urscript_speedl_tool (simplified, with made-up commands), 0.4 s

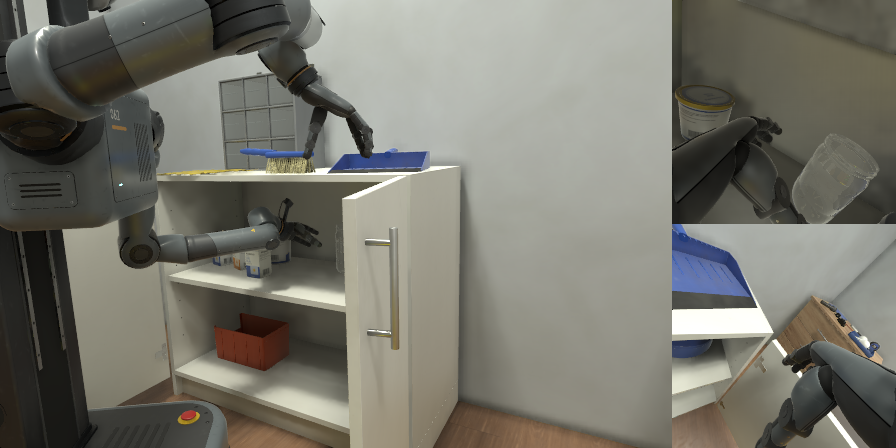R 1 -1 892, 0 100 0, 100 0 10, 96, tips 17 -13 122, 29 106 123, 6 107 125, -18 107 121. L -72 284 1398, 84 53 12, 15 0 -99, 96, tips 17 25 116, 30 -118 116, 6 -119 117, -19 -119 113. Camera 834, -1 16 99, 100 3 0

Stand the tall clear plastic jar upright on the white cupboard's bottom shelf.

right: speedl(in_tool([0.000, 0.000, 0.000, 0.00, 0.00, 0.00]), a=5)
right: rq_move(0)
right: set_thumb([0.000, 0.000, 0.000])
right: set_index([0.000, 0.000, 0.000])
right: set_middle([0.000, 0.000, 0.000])
right: set_ring([0.000, 0.000, 0.000])
left: speedl(in_tool([0.006, -0.001, 0.016, 0.00, 0.00, 0.00]), a=5)
left: rq_move(0)
left: set_thumb([0.000, 0.000, 0.000])
left: set_index([0.000, 0.000, 0.000])
left: set_middle([0.000, 0.000, 0.000])
left: set_ring([0.000, 0.000, 0.000])
